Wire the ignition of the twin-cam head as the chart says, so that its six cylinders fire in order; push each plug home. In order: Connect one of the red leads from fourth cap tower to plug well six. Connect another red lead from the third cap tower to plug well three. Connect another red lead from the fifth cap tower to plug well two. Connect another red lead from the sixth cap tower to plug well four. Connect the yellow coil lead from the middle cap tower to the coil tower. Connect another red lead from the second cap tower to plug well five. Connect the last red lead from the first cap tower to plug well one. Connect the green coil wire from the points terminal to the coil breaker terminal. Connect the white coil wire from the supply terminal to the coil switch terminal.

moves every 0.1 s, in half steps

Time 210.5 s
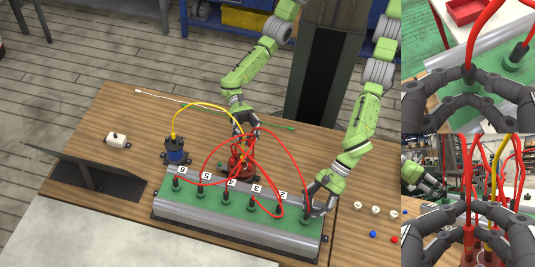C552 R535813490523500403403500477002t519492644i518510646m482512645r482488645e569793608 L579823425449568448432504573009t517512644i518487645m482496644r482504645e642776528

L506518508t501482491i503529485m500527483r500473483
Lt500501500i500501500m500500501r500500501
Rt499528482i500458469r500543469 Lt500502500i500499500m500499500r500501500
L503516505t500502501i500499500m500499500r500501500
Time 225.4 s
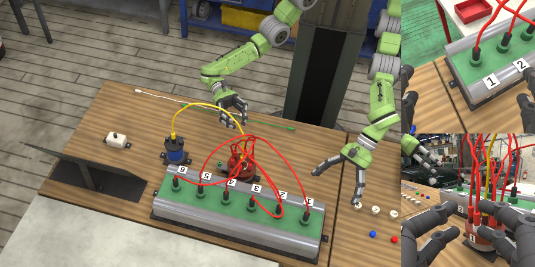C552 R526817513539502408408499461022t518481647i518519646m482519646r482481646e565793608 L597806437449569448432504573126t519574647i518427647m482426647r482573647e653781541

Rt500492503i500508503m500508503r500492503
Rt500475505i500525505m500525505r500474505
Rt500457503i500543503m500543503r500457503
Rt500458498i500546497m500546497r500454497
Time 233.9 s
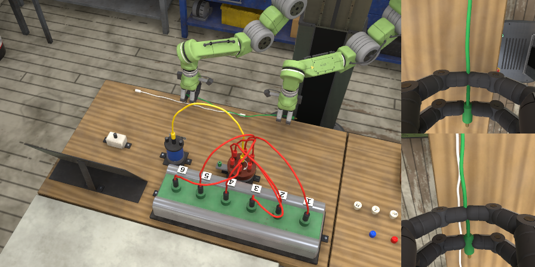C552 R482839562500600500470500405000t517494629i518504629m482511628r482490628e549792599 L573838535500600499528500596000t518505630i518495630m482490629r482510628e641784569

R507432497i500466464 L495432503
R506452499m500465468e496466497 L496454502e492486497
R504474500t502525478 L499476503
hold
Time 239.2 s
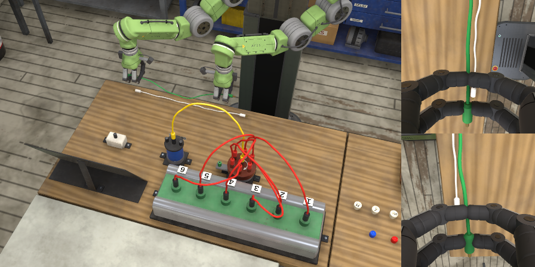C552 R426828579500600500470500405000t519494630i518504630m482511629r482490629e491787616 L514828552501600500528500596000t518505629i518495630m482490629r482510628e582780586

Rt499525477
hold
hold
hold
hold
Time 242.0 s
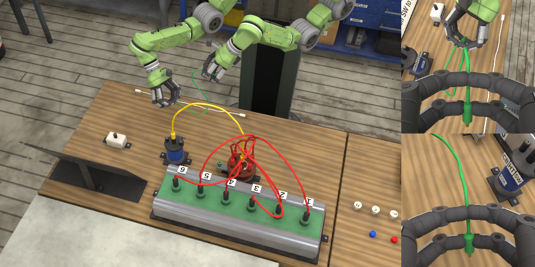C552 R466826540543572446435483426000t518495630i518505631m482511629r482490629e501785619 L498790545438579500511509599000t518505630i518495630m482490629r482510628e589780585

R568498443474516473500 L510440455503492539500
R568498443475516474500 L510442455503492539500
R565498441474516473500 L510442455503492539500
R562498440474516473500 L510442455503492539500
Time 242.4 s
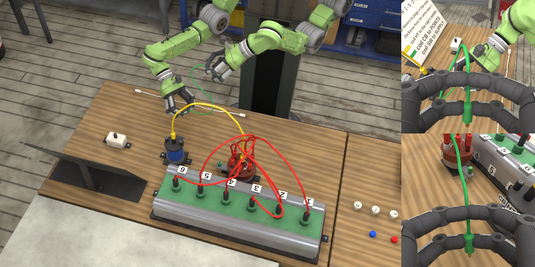C552 R480825526549552430424485437000t518495630i518505631m482511629r482490629e506789622 L499777535419558497503508600000t518505630i518495630m482490629r482510628e594783584

R560500436474516473500 L509440454503492539500
R559502432475516474500 L509440454503492539500
R556502431475516474500 L508444456503492539500
R556500431475518474500 L508448456501490539500
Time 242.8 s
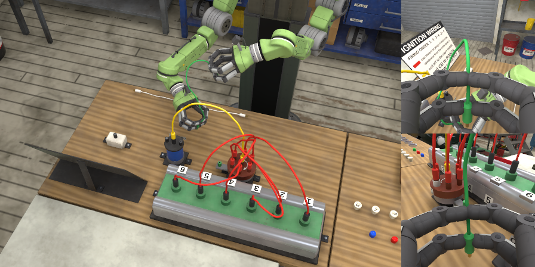C552 R493825511548528417415491448000t518495630i518505631m482511629r482490629e509793623 L501764525406533493495506600000t518505630i518495630m482490629r482510628e596785582

R555498430472518473500 L507464459503490539500
R556500431473516475500 L509482463503492539500
R552504431478514477500 L508500470503494534500
R547510431482512482500 L508512474502494528500
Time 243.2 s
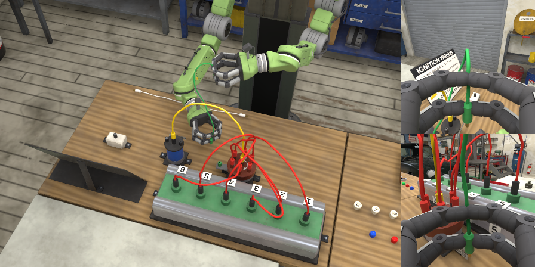C552 R504824495542505409409499458000t518495630i518505631m482511629r482490629e510797620 L502760517401508488489501599000t518505630i518495630m482490629r482510628e599789583

R538514435489508490500 L505518482500496520500
R531516443493504494500 L504520489500496513500
R522512458 L503512496
R516508473500502500500
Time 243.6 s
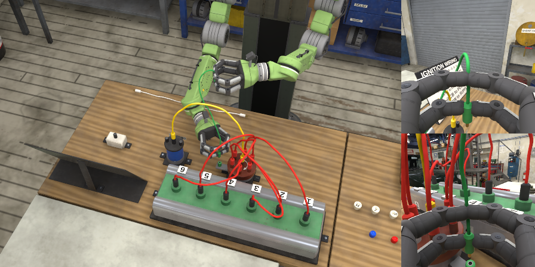C552 R509827484539499408408501461000t518495630i518505631m482511629r482490629e508798610 L503763514401500486486500599000t518505630i518495630m482490629r482510628e600792585

R507502488
hold
hold
hold
hold
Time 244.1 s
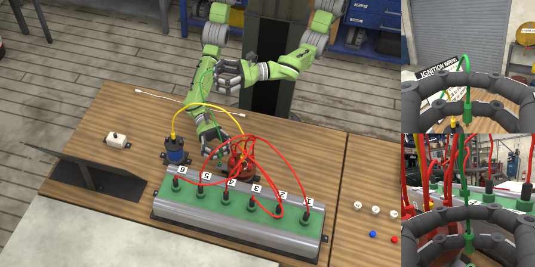C552 R510828483539500408408501461000t518495630i518505631m482511629r482490629e508798609 L503763514401500486486500599000t518505630i518495630m482490629r482510628e600792585

hold
R501500502
R499500503
hold
hold
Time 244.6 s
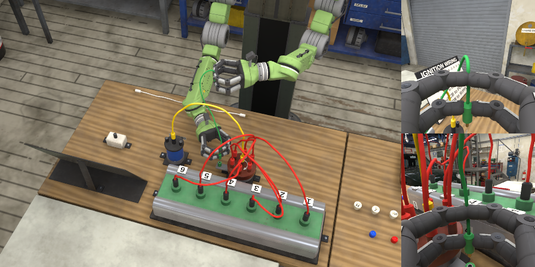C552 R510828483539500408408501461000t518495630i518505631m482511629r482490629e508798609 L503763514401501486486500599000t518505630i518495630m482490629r482510628e600792585

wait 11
R502502504
R502508504
R502510504
R501510502
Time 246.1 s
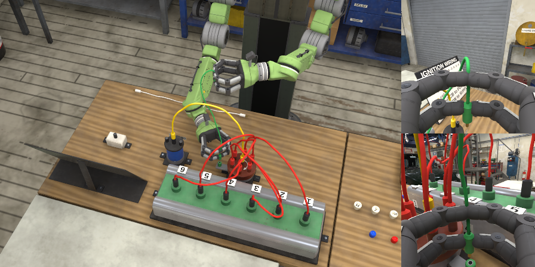C552 R510830484539500408408501461000t518495630i518505631m482511629r482490629e508798609 L503763514401501486486500599000t518505630i518495630m482490629r482510628e600792585

R501510502
R501510502
R501508502501498502500
R501508502
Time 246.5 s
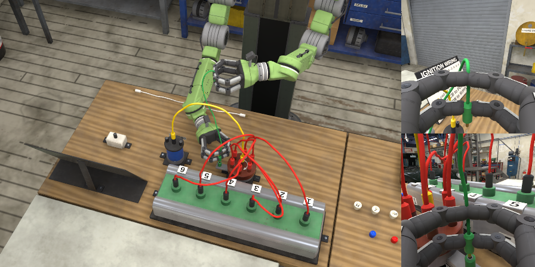C552 R510832484539500408408501461000t518495630i518505631m482511629r482490629e507798608 L503763514401501486486500599000t518505630i518495630m482490629r482510628e600792585

R501508502500500500500
R501510502
hold
hold
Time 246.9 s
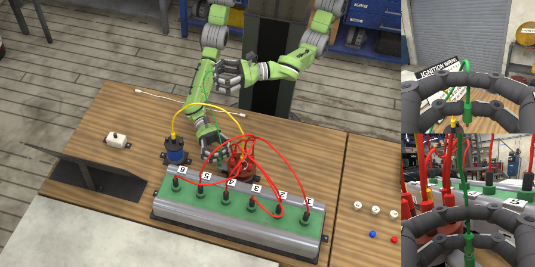C552 R510833483539500408408501461000t518495630i518505631m482511629r482490629e507799607 L503763515401500486486500599000t518505630i518495630m482490629r482510628e600792585

hold
hold
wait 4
R501516506
R502528508
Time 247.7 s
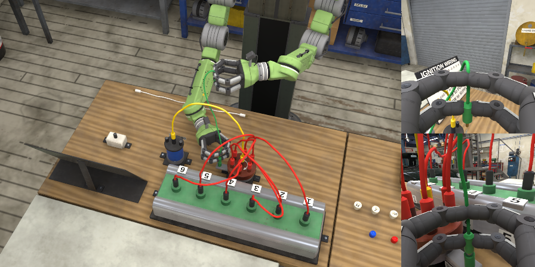C552 R510834483539500408408501461000t518495630i518505631m482511629r482490629e507799606 L503763515401500486486500599000t518505630i518495630m482490629r482510628e600792585

R502538510
R502544513
R501538511r500535465
R501534511
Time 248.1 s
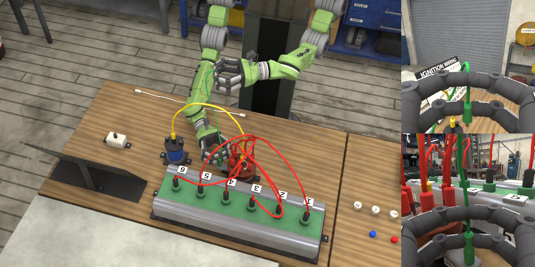C552 R510835484539498408408499461000t518495630i518505631m482511630r482490629e506799604 L503763515401500486486500599000t518505630i518495630m482490629r482510628e600792585

R502528508
R501522506
R501514506
R502508504
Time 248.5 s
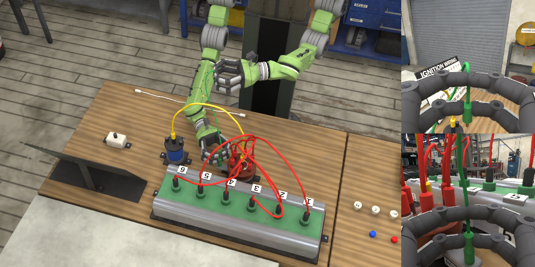C552 R510835484539500408408500461000t518495630i518505631m482510630r482490629e506799605 L503763515401500486486500599000t518505630i518495630m482490629r482510628e600792585

R502506504
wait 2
Rt501525477m500465466r500535466
R500502504t501518484i500472473m500472477r500528477
Rt501501495i500493491m500490493r500510493
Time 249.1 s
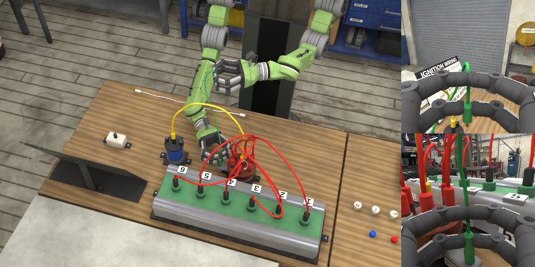C552 R510835484539500408408501461000t518494630i518505631m482511630r482490630e507799606 L503763514401500486486500599000t518505630i518495630m482490629r482510628e600792585

R502500504t500489500i500511499m500506500r500494500
Rt500488500i500514499m500509501r500491501
Rt500488502i500515501m500509501r500490501 L501500502
Rt500495501i500508501r500494501 L500506504
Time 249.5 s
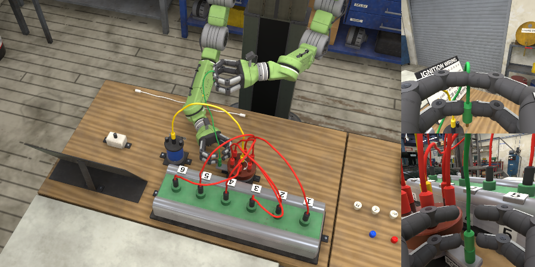C552 R510836484539501408408501461019t518482630i518517630m482518630r482483630e507799606 L502763514401501486486500599000t518505630i518495630m482490629r482510628e600792585

R500496504i500502500m500502500r500498500 L494516507
R497494512t500501500i500499501m500499500r500501500 L485536511
R492494521t500501500 L477556513
R488492535 L473576504
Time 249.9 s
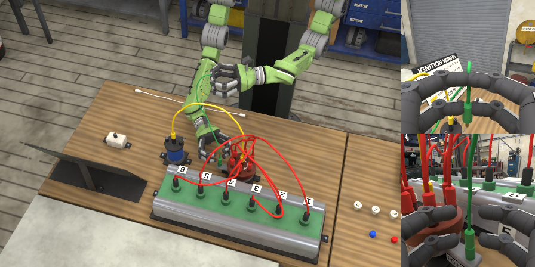C552 R509835485539501408408501461022t518481631i518519630m482519630r482481630e507799609 L500769516401501486486500599000t518505630i518495630m482490629r482510628e601794587

R481490549 L472586487
R470486563 L472590469503494501500
R461486576 L471588456503488501500
R453486584 L463582451505480502500
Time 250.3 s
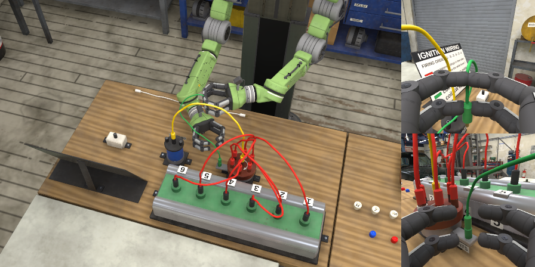C552 R504833497539501408408501461021t518481631i518519631m482518630r482482630e510800620 L494787511401500484484499599000t518505630i518495630m482490629r482510628e598797584

R446486587 L455576451509474500500
R441488586 L445566458509472500500
R438492585 L437556461507474501500
R445492575 L438542467504482500500
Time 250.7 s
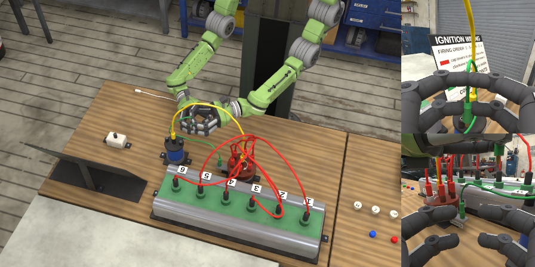C552 R490830517539501408408501461021t518481631i518519631m482518630r482482630e513800628 L481804499406500465465493594000t518505630i518495630m482490629r482510628e591797579

R454494562 L443528474504490498500
R468496544 L458516482
R481496529 L475508490
R492496515 L489502496
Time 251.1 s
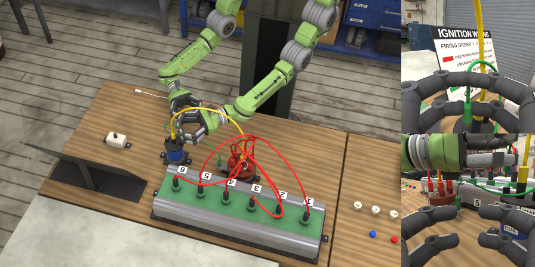C552 R482830527539501408408501461021t518481631i518519631m482518630r482482630e514800629 L472809495408501461461492592000t518505630i518495630m482490629r482510628e583795573

hold
hold
hold
hold
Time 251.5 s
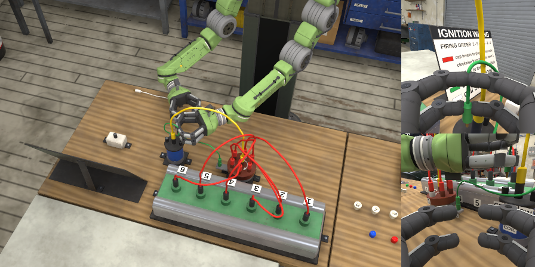C552 R482829528539500408408501461021t518481631i518519631m482518630r482482630e514800629 L471809494408501461461492592000t518505630i518495630m482490629r482510628e582795573

L504506505489500501500
L503510507480500500500
L503512507485500501500
L502510504
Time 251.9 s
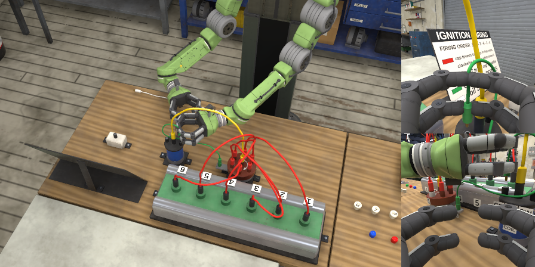C552 R482830528539500408408501461021t518481631i518519631m482518630r482482630e514800629 L471811495408498461461500592000t518505630i518495630m482490629r482510628e582797573

L504512503
L503508501
L503510501
L503508501
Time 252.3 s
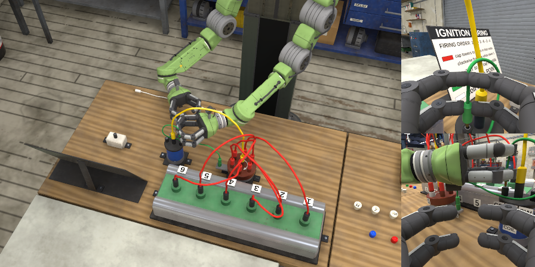C552 R482830528539500408408501461021t518481631i518519631m482518630r482482630e514800629 L471814495408498461461500592000t518505630i518495630m482490629r482510628e582797573

L503510501
L503510501
L503510501
hold
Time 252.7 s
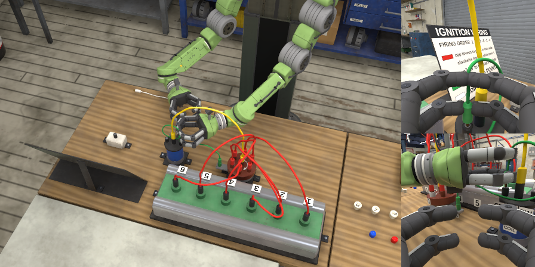C552 R482829528539500408408501461021t518481631i518519631m482518630r482482630e514800629 L471814495408497461461501592000t518505630i518495630m482490629r482510628e582797572

hold
L501498502
L500490500
L500488500
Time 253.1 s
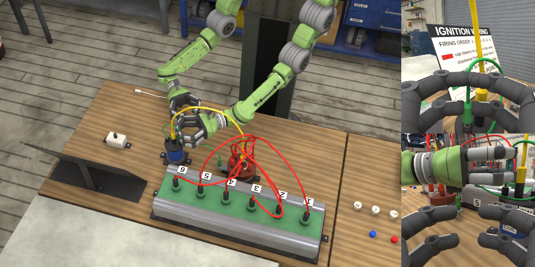C552 R482830528539500408408501461021t518481631i518519631m482518630r482482630e514800629 L471814495408498461461500592000t518505630i518495630m482490628r482510628e582797573

hold
L504502503
L504512503500500500500
L503514501
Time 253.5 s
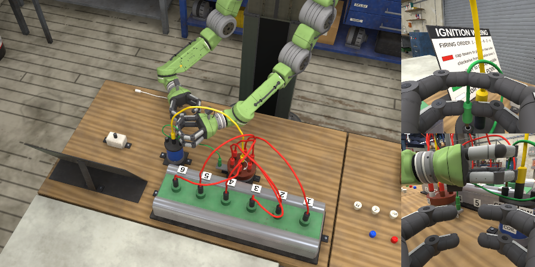C552 R482829528539500408408501461021t518481631i518519631m482518630r482482630e514800629 L471814495408497461461500592000t518505630i518495630m482490629r482510628e581797572

L503518501
L503520501
hold
R500500500
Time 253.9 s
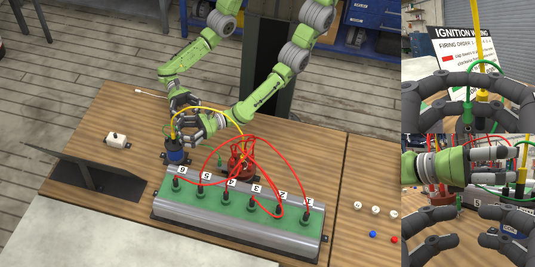C552 R482829528539500408408501461021t518481631i518519631m482518630r482482630e514800629 L471814495408497461461501592000t518505630i518495630m482490628r482510628e581796572

hold
L504518505
L506510504
L506502504
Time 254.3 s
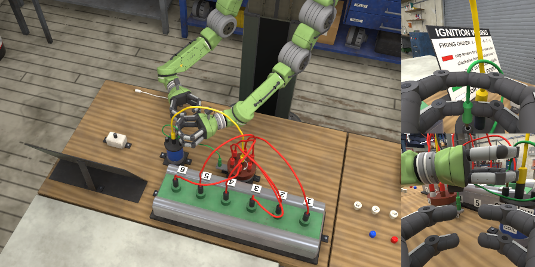C552 R482829528539500408408501461021t518481631i518519631m482518630r482482630e514800629 L471814495408497461461501592000t518505630i518495630m482490628r482510628e581796572

L505498502
L504496503
hold
L504496503
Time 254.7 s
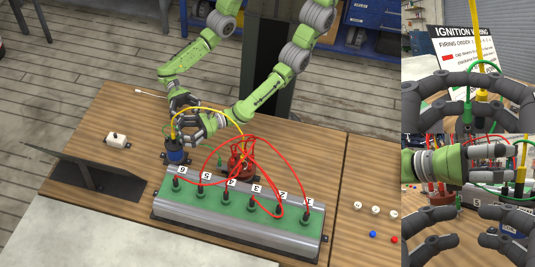C552 R482830528539500408408501461021t518481631i518519631m482518630r482482630e514800629 L471814495408498461461500592000t518505630i518495630m482490629r482510628e582797573

hold
hold
hold
hold
L501502502
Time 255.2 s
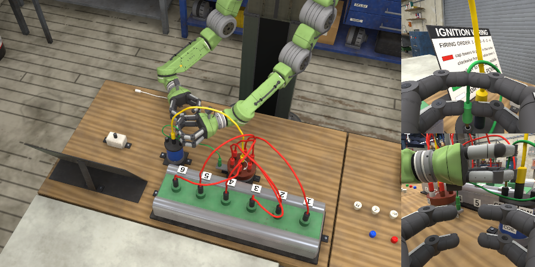C552 R482829528539500408408501461021t518481631i518519631m482518630r482482630e514800629 L471813495408498461461500592000t518505630i518495630m482490629r482510628e582797573

L503504501
L503506501
L503508501
L503508501
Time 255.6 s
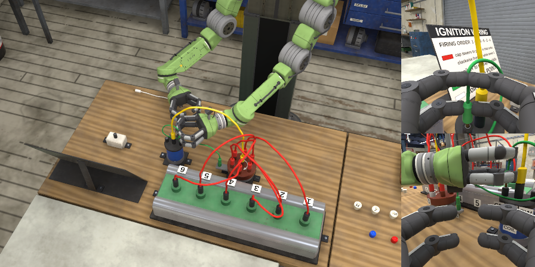C552 R482829528539500408408501461021t518481631i518519631m482518630r482482630e514800629 L471814495408498461461500592000t518505630i518495630m482490628r482510628e582797572

L503508501
hold
L503506501
L504504503
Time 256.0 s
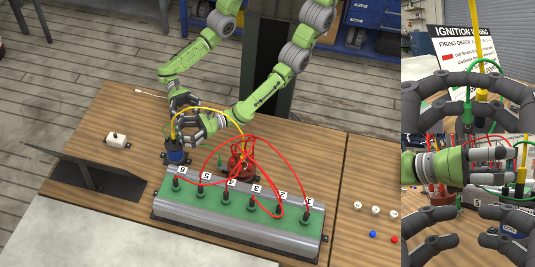C552 R482829528539500408408501461021t518481631i518519631m482518630r482482630e514800629 L471814495408498461461500592000t518505630i518495630m482490628r482510628e581796572

L505504502
L504502500
L502500499
hold
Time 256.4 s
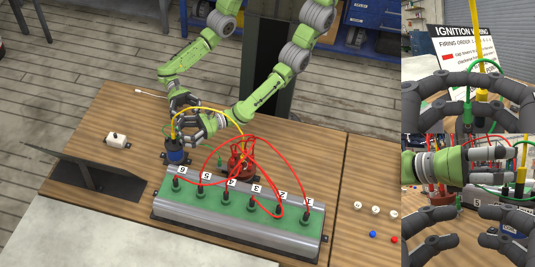C552 R482829528539500408408501461021t518481631i518519631m482518630r482482630e514800629 L471814495408498461461500592000t518505630i518495630m482490628r482510628e582797572

L501498502
hold
L501500502
L500504500
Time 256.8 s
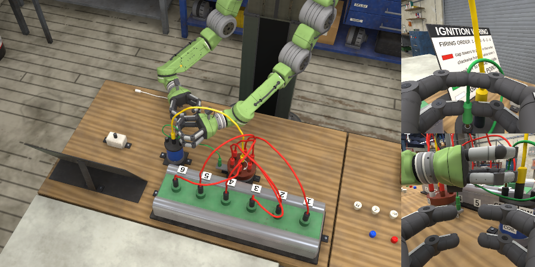C552 R482829528539500408408501461021t518481631i518519631m482518630r482482630e514800629 L471814495408498461461500592000t518505630i518495630m482490628r482510628e582797573

hold
L503506501
L502506504
L502502504
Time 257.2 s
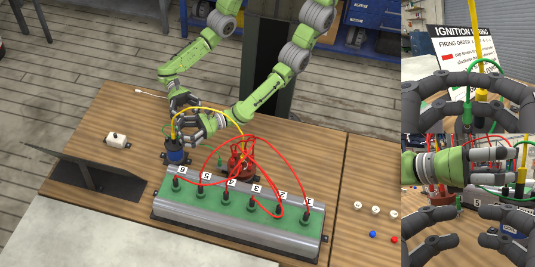C552 R482829528539500408408501461021t518481631i518519631m482518630r482482630e514800629 L471814495408498461461500592000t518505630i518495630m482490628r482510628e581796572

L504502505
hold
L503500505
L504500505
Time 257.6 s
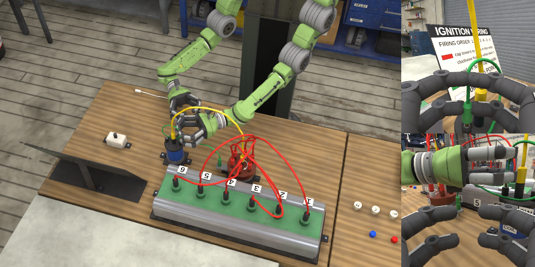C552 R482829528539500408408501461021t518481631i518519631m482518630r482482630e514800629 L471814496408498461461500592000t518505630i518495630m482490629r482510628e582797573

hold
L504498500
hold
L504502503
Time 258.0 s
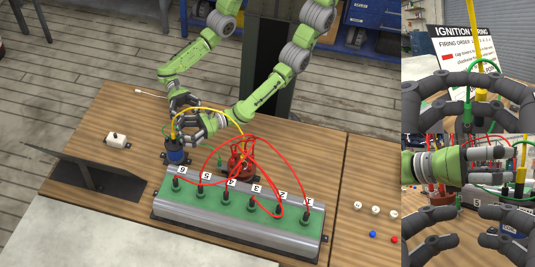C552 R482829528539500408408501461021t518481631i518519631m482518630r482482630e514800629 L471814496408498461461500592000t518505630i518495630m482490629r482510628e582797573

L504504503
hold
L503506501
L504506498
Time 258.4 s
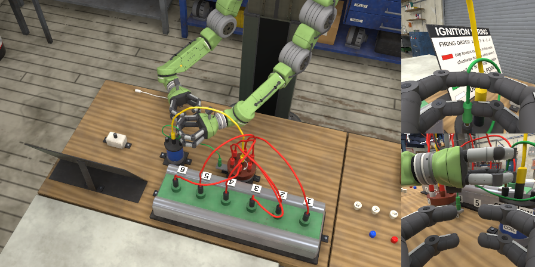C552 R482829528539500408408501461021t518481631i518519631m482518630r482482630e514800629 L471814496408498461461500592000t518505630i518495630m482490629r482510628e582797573

L504504498
L502502499
L503502501
hold
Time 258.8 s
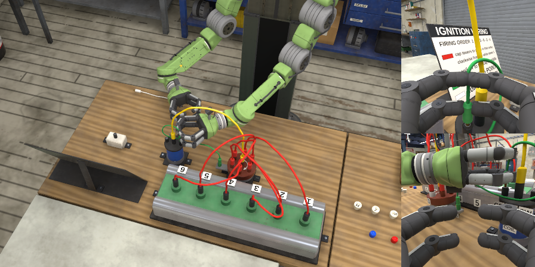C552 R482829528539500408408501461021t518481631i518519631m482518630r482482630e514800629 L471814495408498461461500592000t518505630i518495630m482490628r482510628e582797573

L503504501
L503506501
hold
L504504498
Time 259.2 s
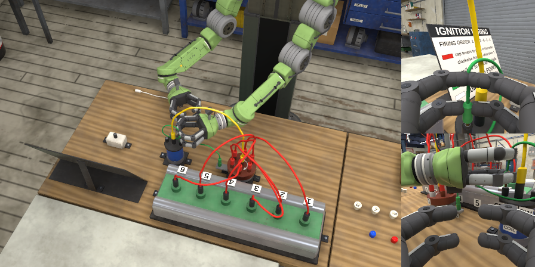C552 R482829528539500408408501461021t518481631i518519631m482518630r482482630e514800629 L471814495408498461461500592000t518505630i518495630m482490628r482510628e582797573

L502502499
hold
L503504501
L503506501
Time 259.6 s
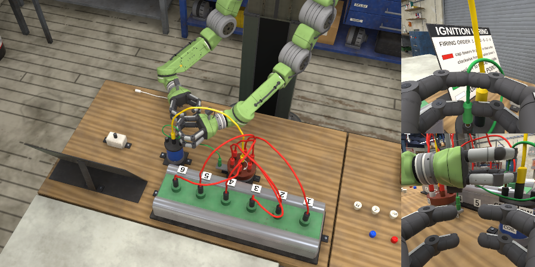C552 R482829528539500408408501461021t518481631i518519631m482518630r482482630e514800629 L471815495408498461461500592000t518505630i518495630m482490628r482510628e582797572

hold
hold
L502504499
hold
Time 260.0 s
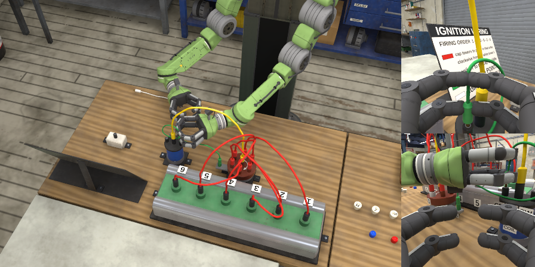C552 R482829528539500408408501461021t518481631i518519631m482518630r482482630e514800629 L471815495408498461461500592000t518505630i518495630m482490628r482510628e581796572

L503504501
hold
hold
L504504503
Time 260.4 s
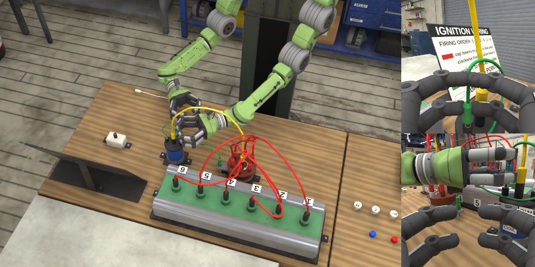C552 R482829528539500408408501461021t518481631i518519631m482518630r482482630e514800629 L471815495408498461461500592000t518505630i518495630m482490628r482510628e581797572

L504506503501500497500
L504506503503500496500
L504508503505500496500
L503510501505500496500
